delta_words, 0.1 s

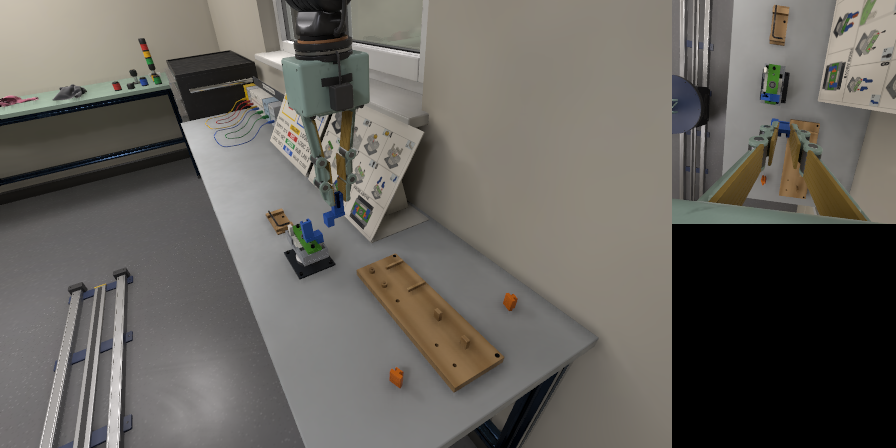R -27 328 571, -1 100 -1, 89 1 45, 21. Base. Camera 557, -5 58 81, 100 8 0

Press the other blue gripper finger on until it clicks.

R left 40 away 35 tipaway 0 close 8 B500500500
